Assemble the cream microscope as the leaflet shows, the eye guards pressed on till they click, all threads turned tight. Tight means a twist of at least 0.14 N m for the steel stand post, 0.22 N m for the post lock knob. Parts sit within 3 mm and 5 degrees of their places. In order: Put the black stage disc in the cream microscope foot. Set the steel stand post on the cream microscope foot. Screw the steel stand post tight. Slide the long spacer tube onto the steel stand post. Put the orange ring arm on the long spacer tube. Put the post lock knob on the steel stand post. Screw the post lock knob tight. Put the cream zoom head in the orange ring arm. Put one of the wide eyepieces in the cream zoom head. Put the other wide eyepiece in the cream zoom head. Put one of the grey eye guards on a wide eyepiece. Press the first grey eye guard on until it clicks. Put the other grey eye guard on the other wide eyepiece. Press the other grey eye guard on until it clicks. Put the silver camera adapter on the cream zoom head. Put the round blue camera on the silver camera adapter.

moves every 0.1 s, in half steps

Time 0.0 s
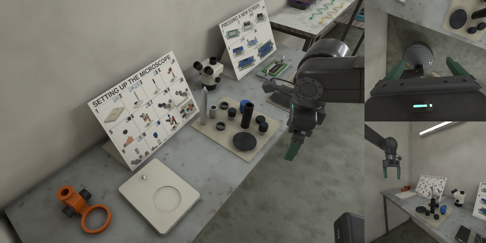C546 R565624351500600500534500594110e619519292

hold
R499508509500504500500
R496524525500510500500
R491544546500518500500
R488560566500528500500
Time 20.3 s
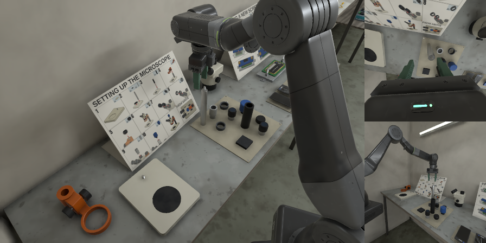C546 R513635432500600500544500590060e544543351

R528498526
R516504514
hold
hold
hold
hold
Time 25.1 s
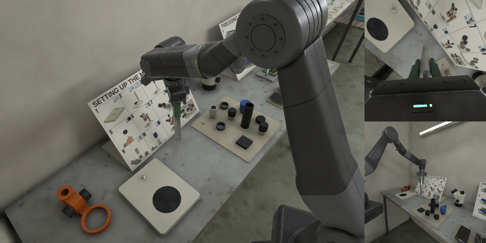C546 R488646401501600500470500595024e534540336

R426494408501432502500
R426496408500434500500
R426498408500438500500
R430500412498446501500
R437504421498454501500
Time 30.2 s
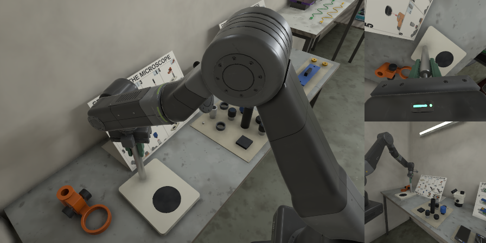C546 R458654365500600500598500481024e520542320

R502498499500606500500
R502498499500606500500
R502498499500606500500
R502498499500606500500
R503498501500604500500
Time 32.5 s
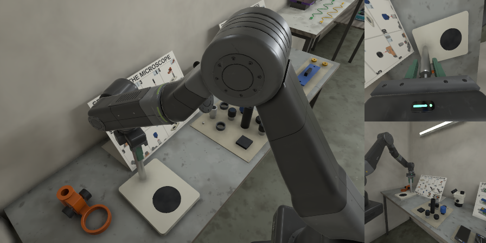C546 R458654366500600500566500425037e520542321

R501498497500384500500
R502498499500384500500
R502498499500386500500
R502498499500386500500
R502500499500384500500
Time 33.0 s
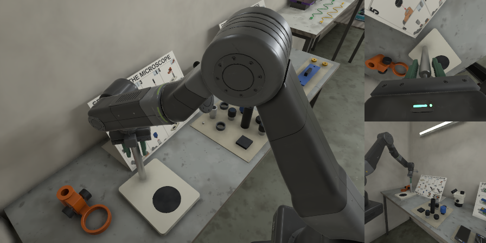C546 R458654366500600500597500525037e520542320

R502500499500384500500
R502498499500384500500
R502498499500384500500
R502498499500386500500
R501498497500386500500
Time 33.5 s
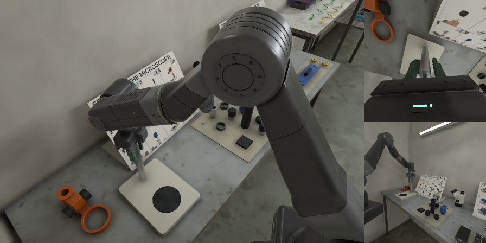C546 R458654366500600500521500598037e520542321

R501498497500384500500
R502498499500384500500
R502500499500384500500
R502500499500386500500
R502498499500386500500
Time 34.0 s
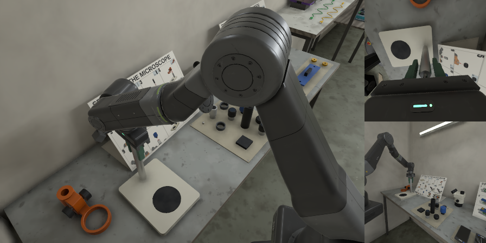C546 R458654366500600500422500563037e519542321

R502498499500384500500
R502498499500384500500
R501498497500384500500
R501498497500412500462
R502498499500458500500
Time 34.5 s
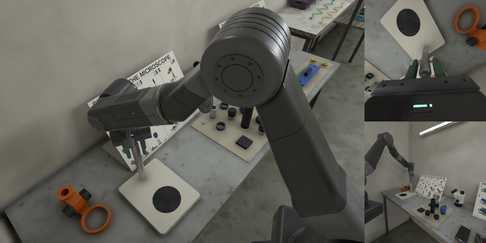C546 R458654366501600500406501466037e519542321

hold
hold
hold
R502500499
R502500499500526500500
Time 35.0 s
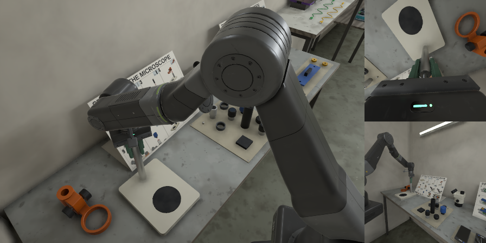C546 R458654366500600500408500461024e519542321

R502500499500574500500
R502500499500606500500
R502500499502614499500
R502500499502616499500
R502500499500616500500
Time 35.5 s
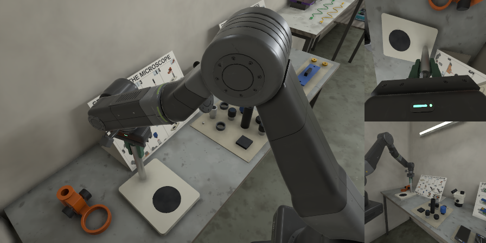C546 R458654366500600500413500550024e520542321

R502500499502616499500
R502500499502616499500
R502500499500616500500
R502500499500614500500
R502500499499614498500
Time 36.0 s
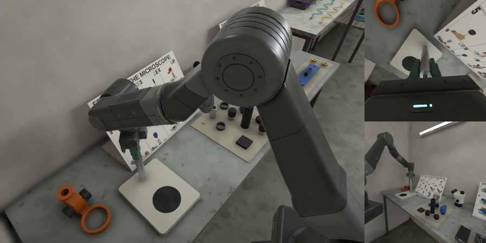C546 R458654366500600500506500600024e520542321

R502500499499616498500
R502500499500616500500
R502500499500616500500
R502500499499616498500
R502500499500616500500
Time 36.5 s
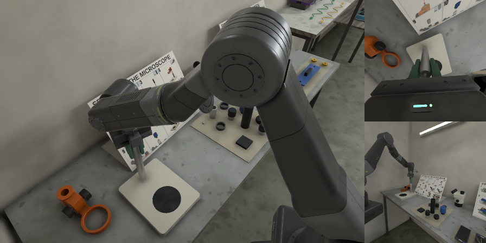C546 R458654366500600500592500539024e519542321

R502500499500616500500
R502500499500616500500
R502500499500616500500
R502500499500616500500
R502500499500616500500
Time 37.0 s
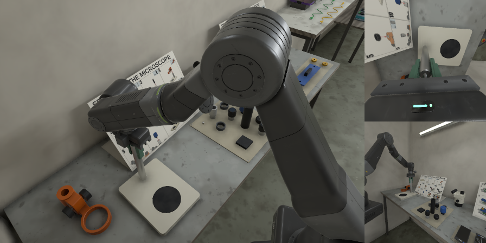C546 R458654366500600500576500435024e519542320

R502500499500614500500
R502500499500614500500
R502500499500616500500
R502500499500590500500
R502500499500542500500
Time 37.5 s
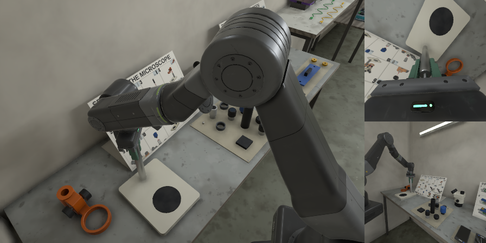C546 R458654366500600500484500401024e519542321

hold
hold
R502500499500500500513
hold
hold
hold
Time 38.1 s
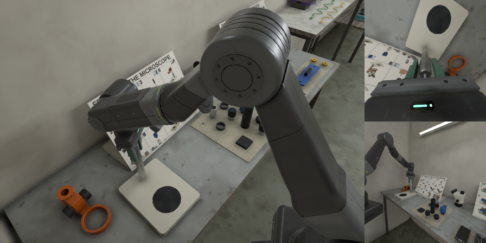C546 R458654366500600500479500402037e519542321

R502498499500492500500
R502498499500452500500
R502498499500408500500
R502498499500388500500
R501498497500384500500
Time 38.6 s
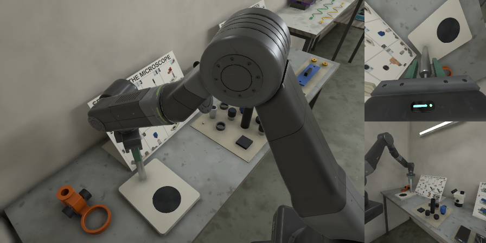C546 R458654366500600500537500407037e519542321

R501498497500384500500
R502498499498384501500
R502498499498384501500
R502498499500384500500
R502498499500384500500
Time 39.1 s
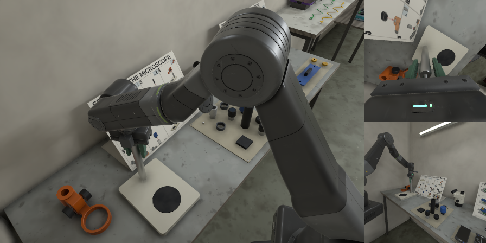C546 R458654366500600500600500492037e519542321

R502498499500384500500
R502500499500386500500
R501500497500386500500
R501498497500384500500
R502498499500384500500
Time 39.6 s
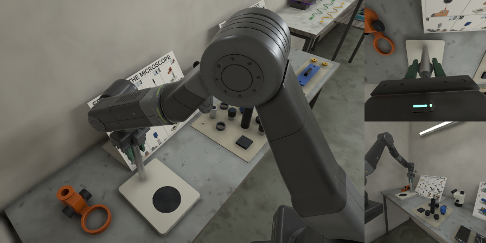C546 R458654366500600500552500586037e519542321

R502498499500384500500
R502498499500384500500
R502498499500384500500
R502498499500386500500
R502500499500386500500
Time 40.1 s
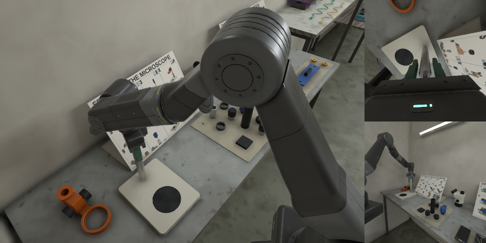C546 R458654366500600500447500585037e519542321

R502500499500384500500
R502498499500384500500
R502498499500384500500
R501498497500384500500
R501498497500392500462
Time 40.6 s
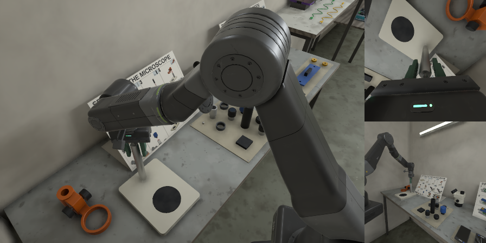C546 R458654366500600500401500490037e519542321

R502498499500434500500
R502500499500478500500
hold
hold
R502498499
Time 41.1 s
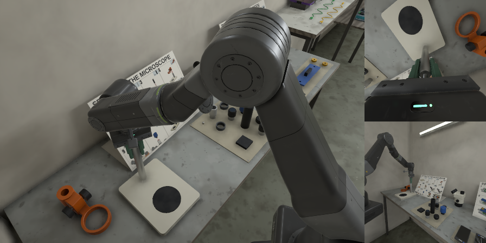C546 R458654366500600500408500461024e519542321

R502498499500508500500
R502498499500550500500
R502498499500594500500
R502498499500612500500
R502498499500614500500
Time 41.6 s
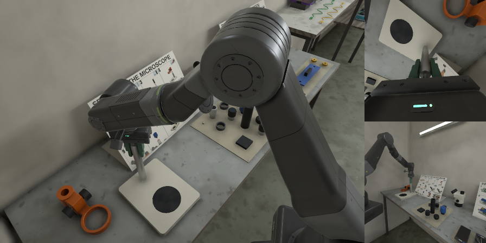C546 R458654366500600500402500519024e519542321

R502498499500616500500
R502498499500616500500
R502498499500616500500
R502498499500616500500
R502498499500614500500
